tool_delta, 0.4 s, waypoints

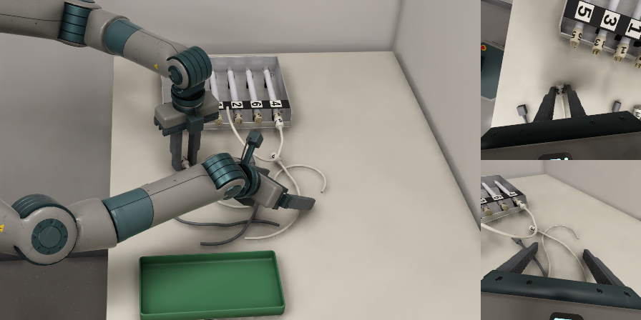R 149 1082 1191, 54 62 58, 73 1 -68, 116. L -71 1089 1277, -4 100 7, 85 0 52, 28. Camera 1102, 3 65 76, 100 -5 0

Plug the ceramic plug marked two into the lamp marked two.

R498500503500500500500 L500500500500500500500
